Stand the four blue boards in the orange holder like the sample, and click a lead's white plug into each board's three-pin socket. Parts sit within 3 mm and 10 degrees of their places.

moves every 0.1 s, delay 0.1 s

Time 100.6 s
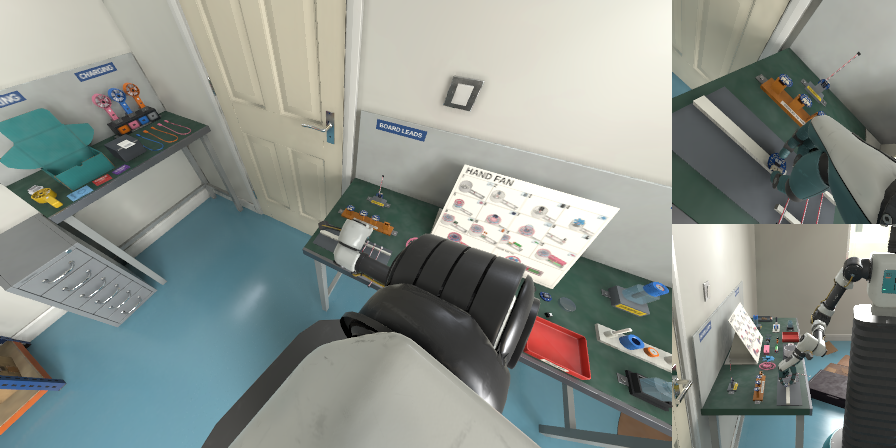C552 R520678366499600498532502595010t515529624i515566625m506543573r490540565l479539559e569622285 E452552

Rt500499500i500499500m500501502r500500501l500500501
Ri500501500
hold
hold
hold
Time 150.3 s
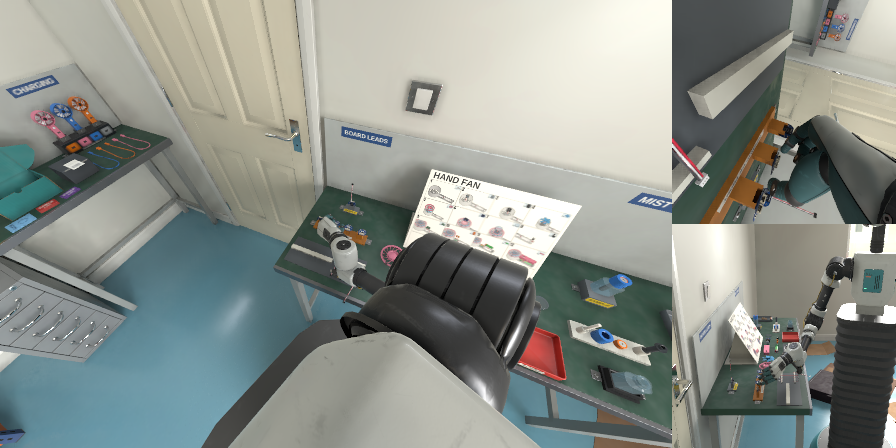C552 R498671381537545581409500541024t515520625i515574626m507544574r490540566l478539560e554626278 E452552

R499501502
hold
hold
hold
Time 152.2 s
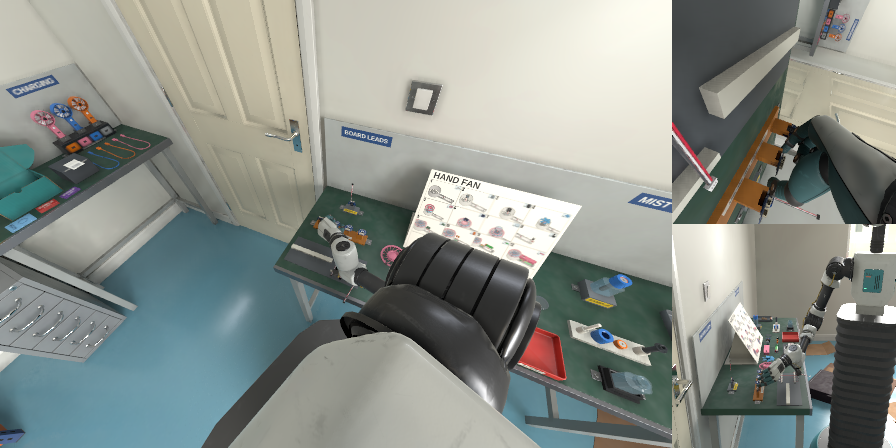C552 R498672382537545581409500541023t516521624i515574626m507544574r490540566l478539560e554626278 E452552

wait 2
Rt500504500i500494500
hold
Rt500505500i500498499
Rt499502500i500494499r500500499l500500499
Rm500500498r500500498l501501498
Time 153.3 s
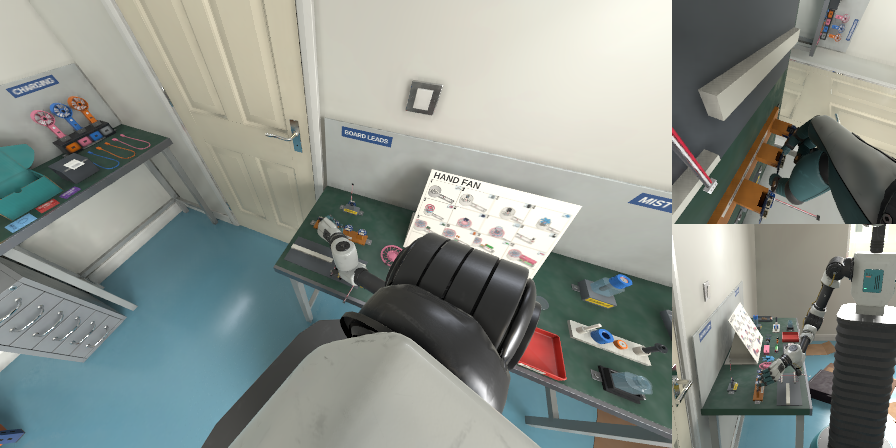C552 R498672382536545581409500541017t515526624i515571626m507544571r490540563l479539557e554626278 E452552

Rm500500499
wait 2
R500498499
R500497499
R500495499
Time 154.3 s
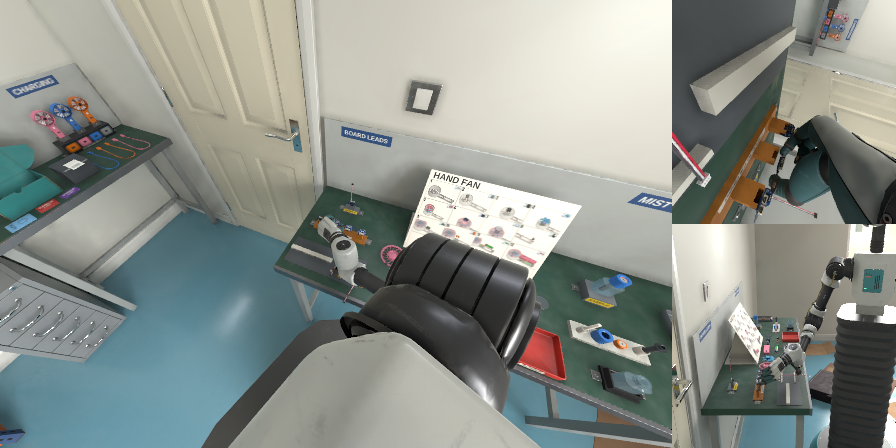C552 R499671382537545581409500541017t515524624i515569625m507544570r490541562l479539556e554626278 E452552

hold
hold
hold
hold
R500497500497500502500
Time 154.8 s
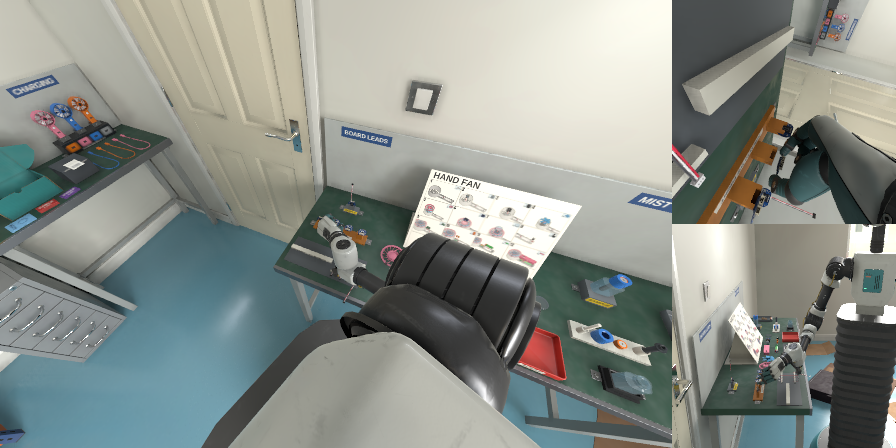C552 R498670382537545581409500541017t515524624i515569625m507544570r490541562l479539556e554626278 E452552

R500495500493501505500
R499493501488502507500
R499493502485503508500
R498492502482502509500
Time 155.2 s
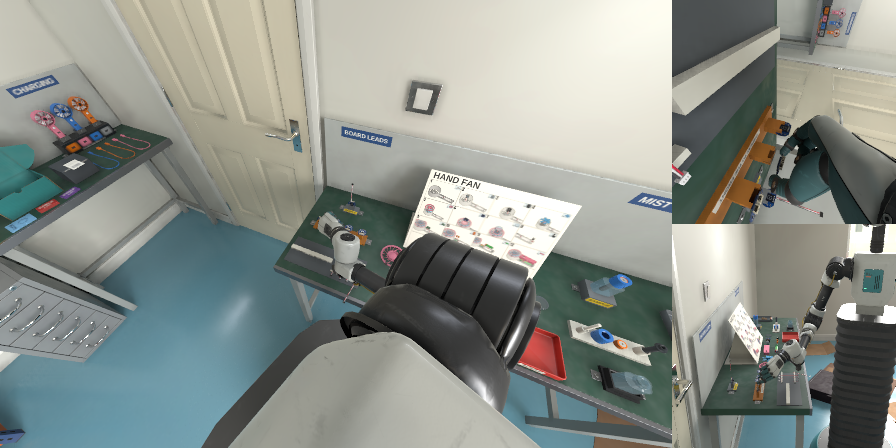C552 R498669382534557575410498543017t515524624i515569625m507544570r490541562l479539556e555626278 E452552

R499493502482501509500
R498493502481501509500
R499494503481500508500
R498494502481499508500
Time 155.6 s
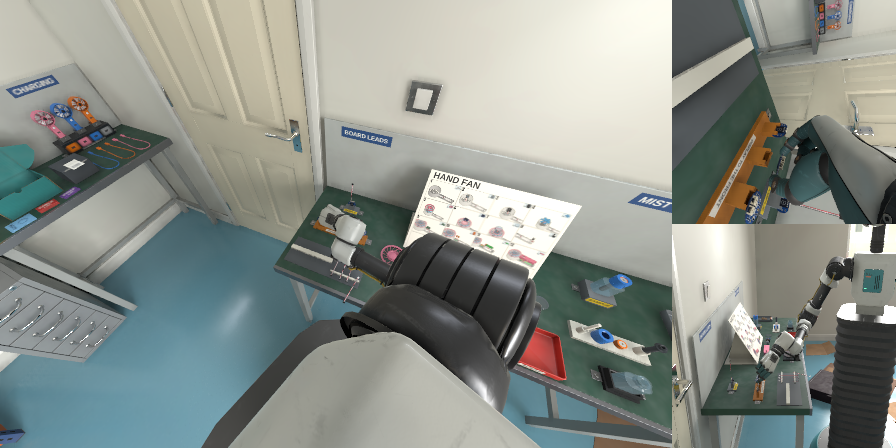C552 R498668383526578557410498544017t515524624i515569625m507544570r490541562l479539556e559623285 E452552

R499494502480499507500
R499494502480499507500
R499496503480498506500
R499497503480498507500
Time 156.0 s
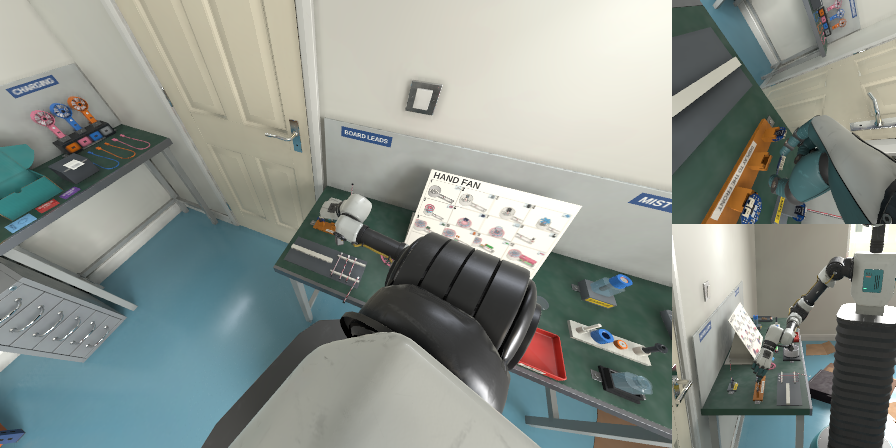C552 R498667383517592535410501543017t515524624i515569625m507544570r490541562l479539556e564615297 E452552

R499497503480498507500
R500498503480499507500
R499497503481499507500
R500498502481499507500
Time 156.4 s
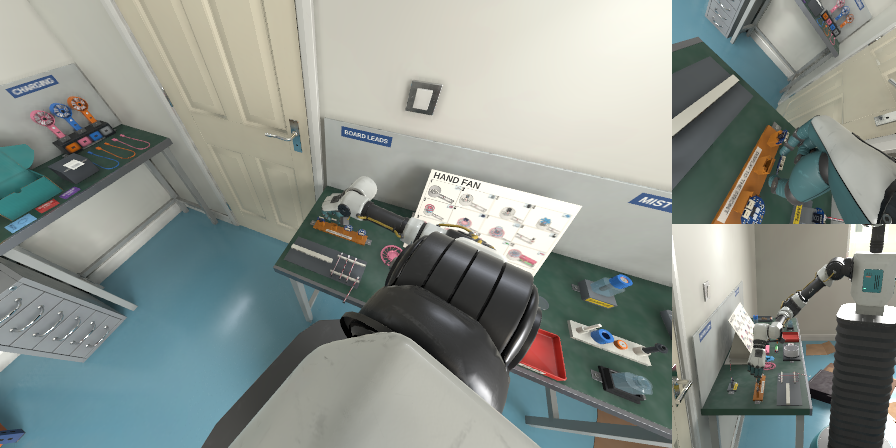C552 R497667383506600505408503540017t515524624i515569625m507544570r490541562l479539556e566605311 E452552

R500499502481499508500
R500499503481500509500
R499500503481501509500
R499500502481502509500
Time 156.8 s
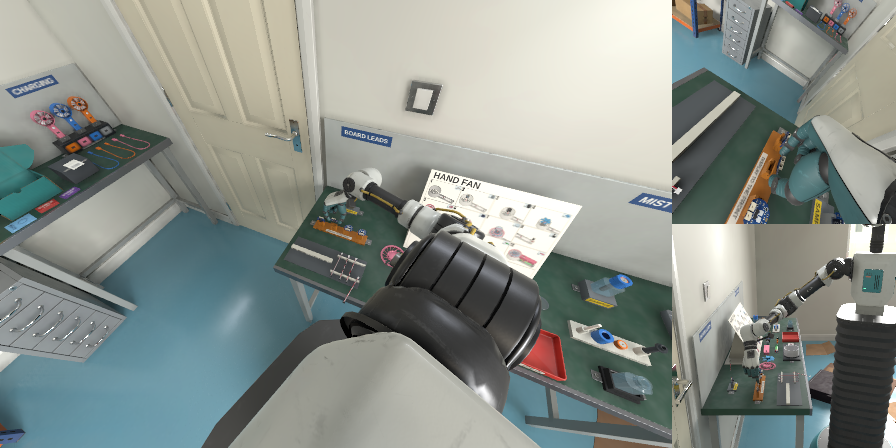C552 R497667384496598482408503538017t515524624i515569625m507544570r490541562l479539556e562603316 E452552

R499501501482502509500
R500500501486502508500
R500500500490501506500
R500499499494501503500
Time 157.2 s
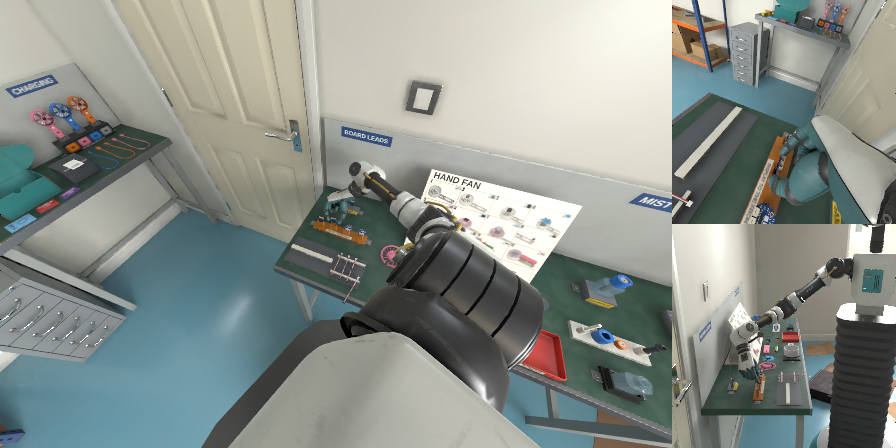C552 R497667384483590460408500540017t515524624i515569625m507544570r490541562l479539556e553602322 E452552

hold
hold
hold
hold
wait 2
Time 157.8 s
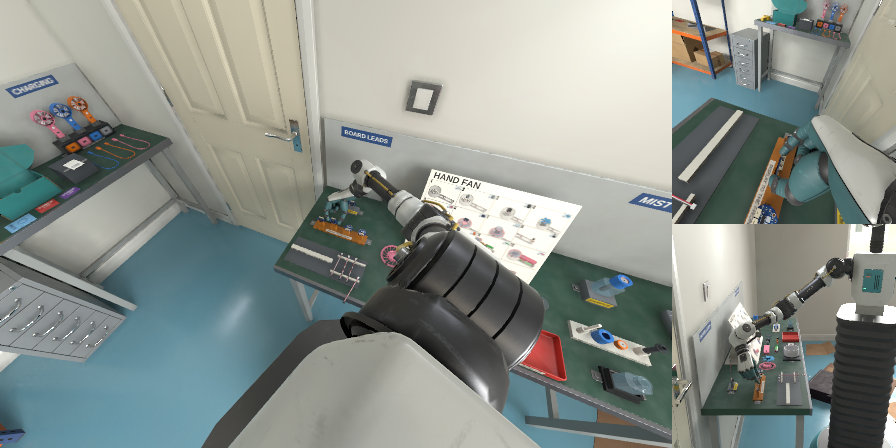C552 R497667384482589458409501541017t515524624i515569625m507544570r490541562l479539556e551602323 E452552

hold
R500498498
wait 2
R500498499
hold
R500498499500500501500
R500498499499500502500
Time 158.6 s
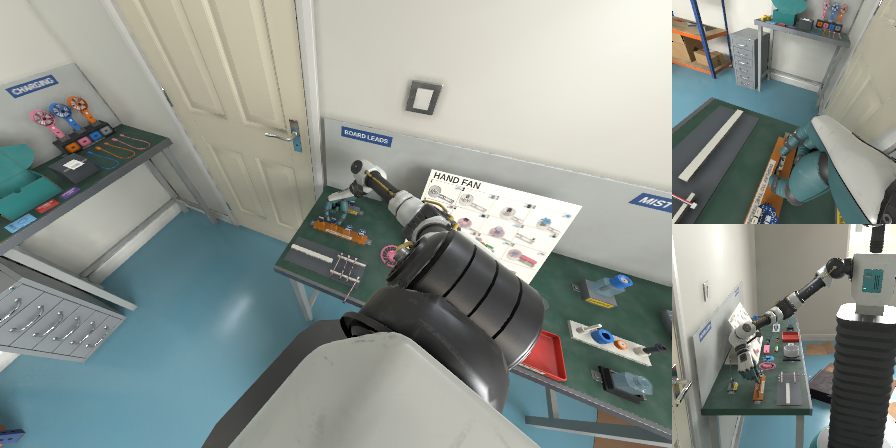C552 R497667384482589458409501541017t515524624i515569625m507544570r490541562l479539556e552602323 E452552

R501499499498501502500
R500500498497501500500
R500502498496501498500
R499503499496500495500
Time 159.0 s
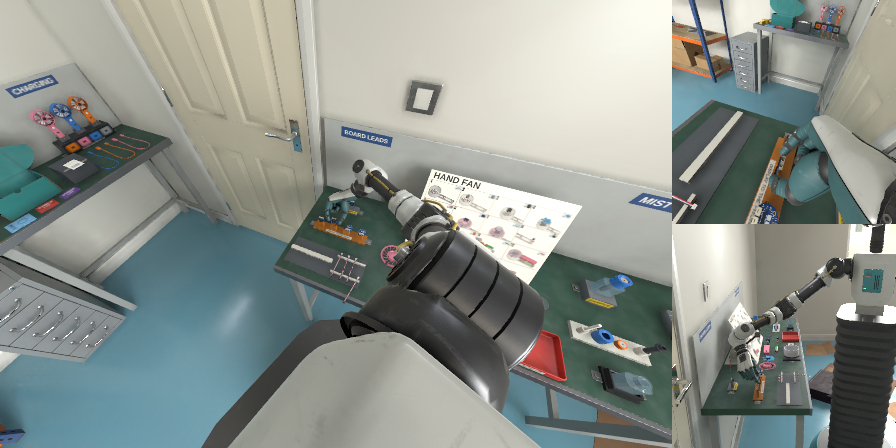C552 R497668384480588456409500542017t515524624i515569625m507544570r490541562l479539556e551602323 E452552

R499503500497500493500
R498502499498500494500
R499500498499500496500
R500499498
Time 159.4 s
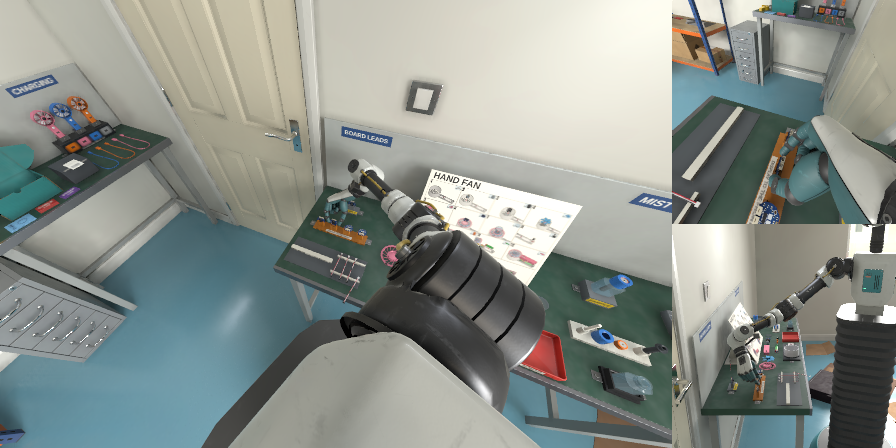C552 R497670384486587452410509542017t515524624i515569625m507544570r490541562l479539556e546603324 E452552

hold
hold
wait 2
R499499499
R499500499
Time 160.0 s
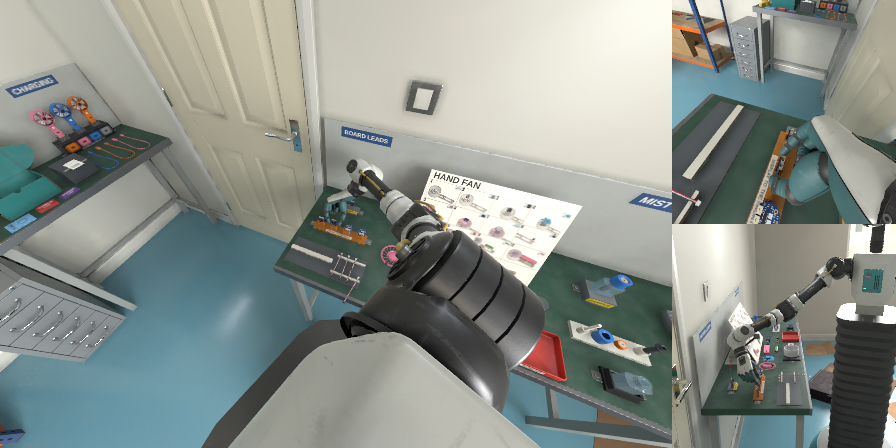C552 R497670383487587452410510541017t515524624i515569625m507544570r490541562l479539556e546603324 E452552

R499501499
R499500499
R499499499500500501500
R500499498501500503500
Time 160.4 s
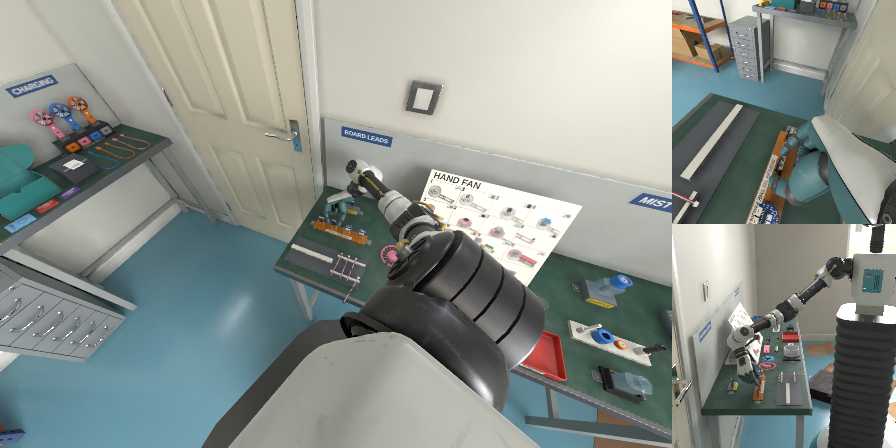C552 R497671384487587452410510542017t515524624i515569625m507544570r490541562l479539556e544604325 E452552

R501499498503500505500
R502499498503500507500
R501500498503500506500
R501501498502500505500
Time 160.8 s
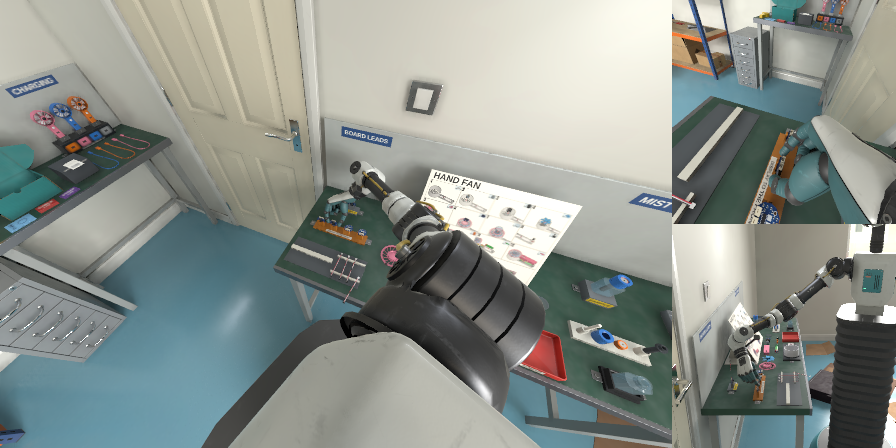C552 R497671384480587455409501542017t515524624i515569625m507544570r490541562l479539556e547603324 E452552

R501501498
R501501498
hold
hold
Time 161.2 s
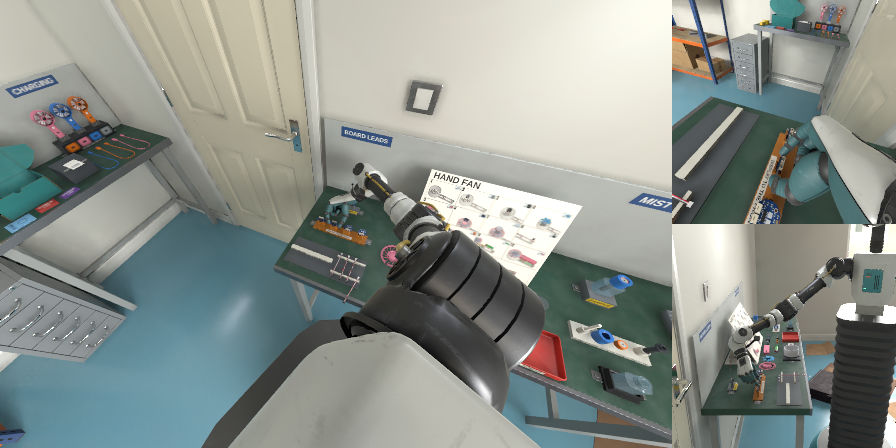C552 R497672383478587455409498541017t515524624i515569625m507544570r490541562l479539556e547603324 E452552

hold
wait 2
Rt500502500i500499500
Rt500499500i500499500
Rt500498500i500502500
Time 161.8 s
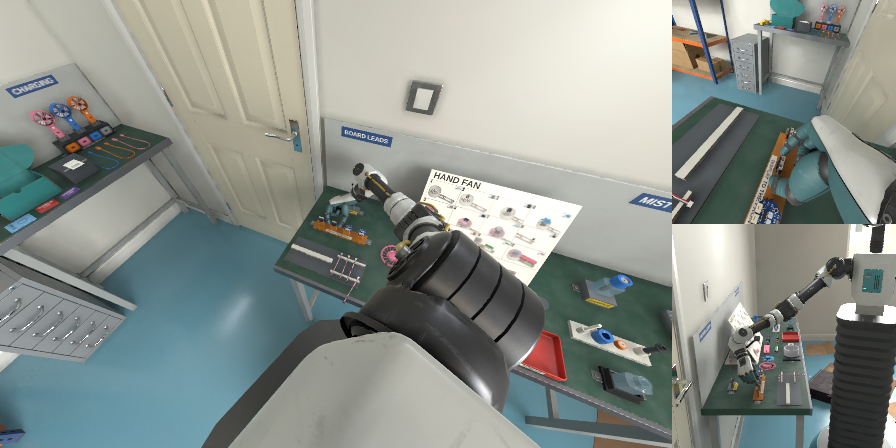C552 R497672383478587455409498541017t515524624i515569626m507544570r490541562l479539556e547603324 E452552

Rt500496500i500503500
hold
Rt500499500i500502500m500500501r500500501l500500501
Rm500500503r500500502l500500502
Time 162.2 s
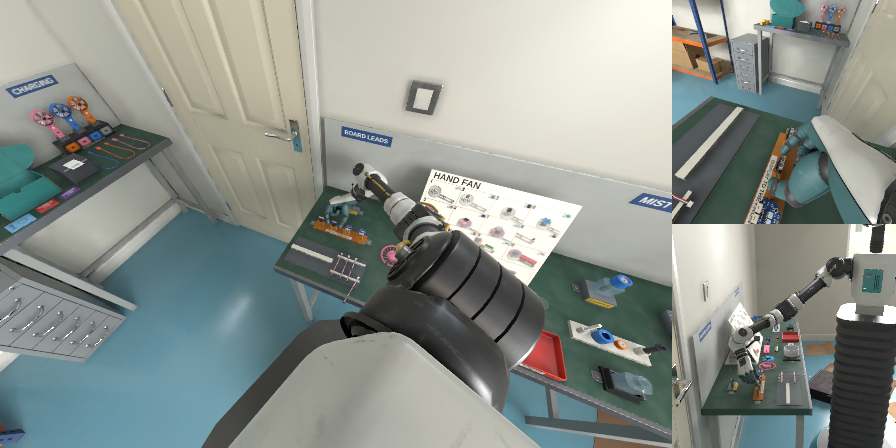C552 R497672383478587455409498541022t515521624i515572626m507544570r490541562l479539556e547603324 E452552

Ri500501500m499500504
Rt500499500r500500502l500500502
Rr500500502
R499496499m500500501
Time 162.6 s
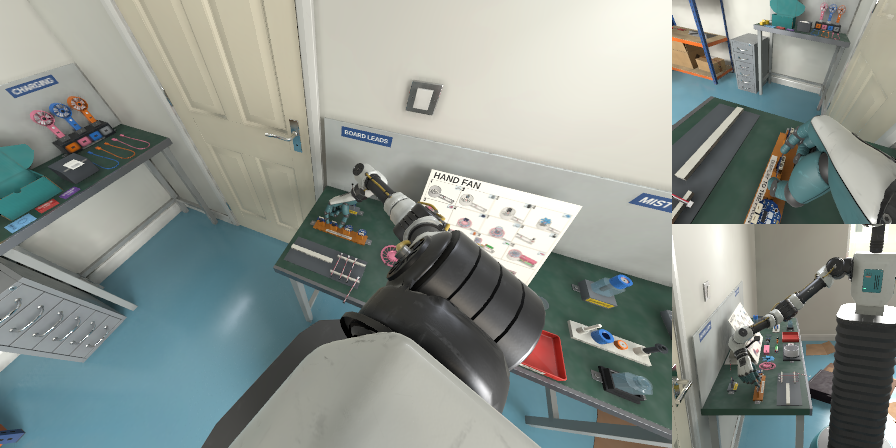C552 R497672383478587455409498541023t515521624i515573626m506544573r490541564l478539558e547603324 E452552

R499492499r500499501l500500501
R500487499501500499500
R501483498502500499500r500500501
R501483497506500497500
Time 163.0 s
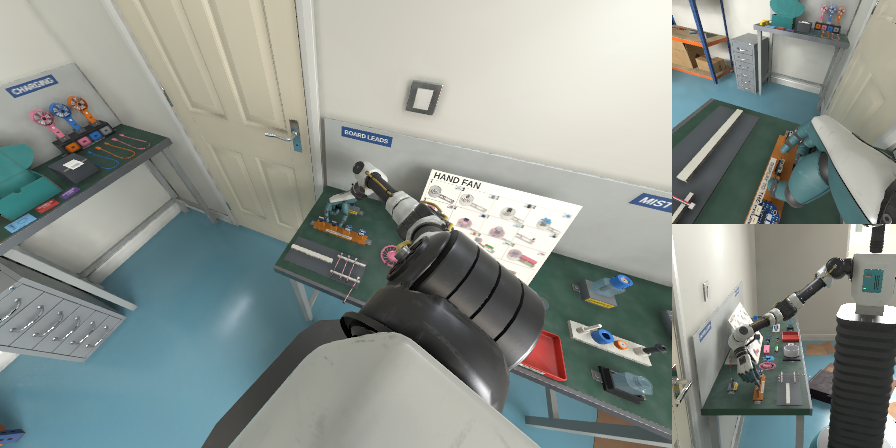C552 R497669384479587456409499541023t515520624i515573626m506544574r490540566l478539559e549603324 E452552

R502488496510499494500
R503492494514498491500
R503495493516498491500
R502496493517498491500
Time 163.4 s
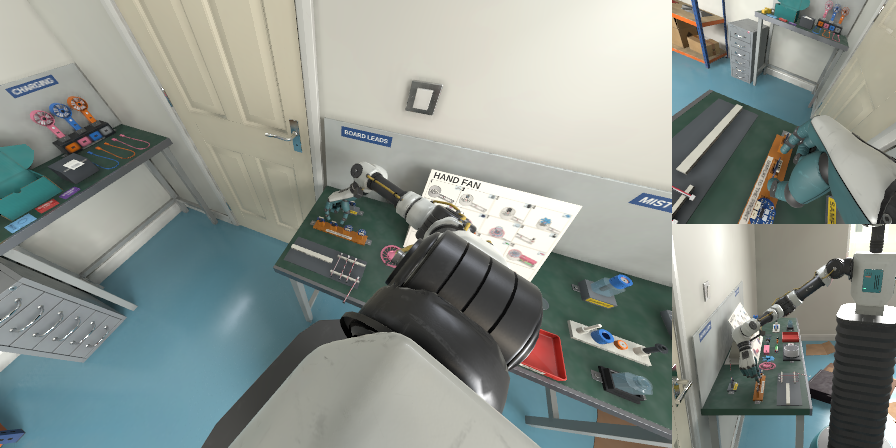C552 R499666383490596472408501540023t515520624i515573626m506544574r490540566l478539559e562600319 E452552

R502497493517499491500
R503497494517500491500
R504497493517500492500
R504498493518501492500
